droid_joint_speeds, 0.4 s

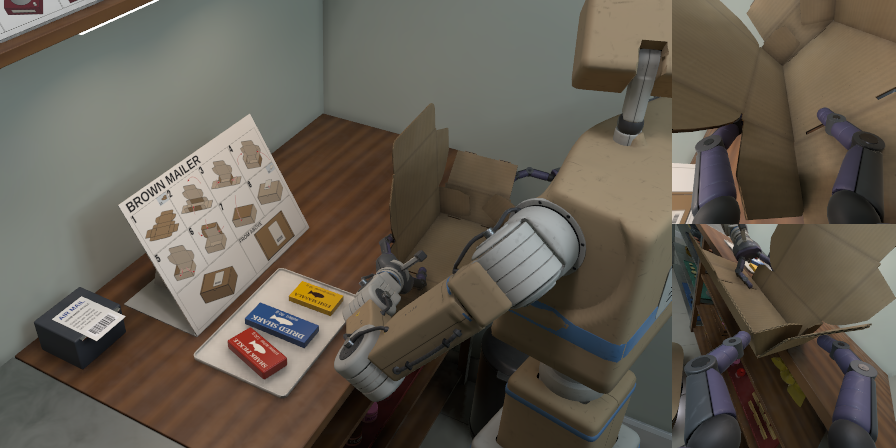R joints 32 77 -102 90 44 44 123, 328 -339 81, 56 81 -17, 76 -41 50, 79, tips 0 -48 146, 0 48 147. L joints 34 24 -70 83 -12 5 87, 422 -40 43, 36 -89 -28, -78 -12 -62, 72, tips 0 47 146, 0 -41 147. Torso joints 557. Base. Camera -327 1030 1058, 54 -61 -58, -75 -67 0

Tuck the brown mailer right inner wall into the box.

[0.29, 0.06, -0.03, 0.09, -0.43, 0.22, -0.45, 0.37, 0.000, 0.000, 0.000, 0.000, 0.000, 0.000, 0.00, 0.00, 0.00, 0.00, 0.00, 0.00, 0.00, 0.38, 0.000, 0.000, 0.000, 0.000, 0.000, 0.000, 0.000, 0.000, 0.000, 0.000]
